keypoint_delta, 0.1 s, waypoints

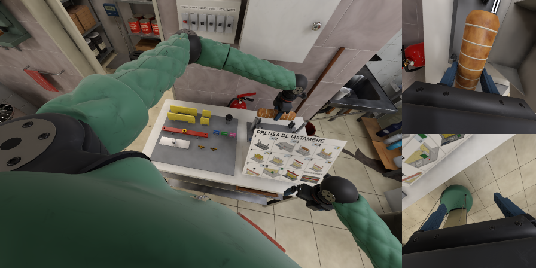R 430 693 92, 0 100 0, 88 0 -48, 110. L 420 636 531, 0 100 0, -15 0 -99, 50. Base. Head 29 57. Camera 855, -1 85 53, 100 1 0

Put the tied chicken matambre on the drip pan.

R500500500500500500500500500 L569550510501500510503500490 B500500500 E499499
